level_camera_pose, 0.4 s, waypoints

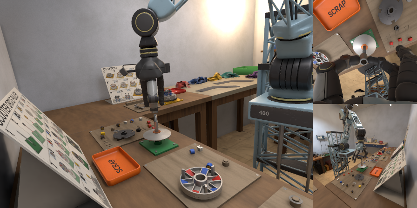R -23 183 630, 1 100 0, -2 0 100, 17, tips 0 -24 157, 30 94 177, 0 16 160, -30 94 176. Base. Camera 321, -2 26 97, 100 9 0
R494546408501600500498500600017t500500500i500500500m500500500r500500500 B500500500

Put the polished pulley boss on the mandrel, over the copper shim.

R494549408500600500498500600002t500505498m500493497
